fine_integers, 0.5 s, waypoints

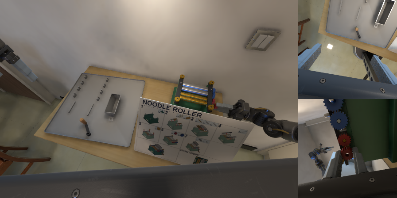R 432 -376 115, 34 94 0, -1 0 -100, 23. L 422 398 395, 0 0 -100, -17 -98 0, 110. Base. Head -3 56. Camera 121 -4 676, 56 -3 -83, -5 -100 0
43180,-37596,11490,-15550,2793,-2644,2350,42182,39821,39468,31279,-2732,0,11000,0,0,0,-546,9774

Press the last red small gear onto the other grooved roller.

43475,-36635,11476,-15546,2793,-2635,0,42166,39841,39484,31276,-2730,3,11000,2,-1,2,-554,9774
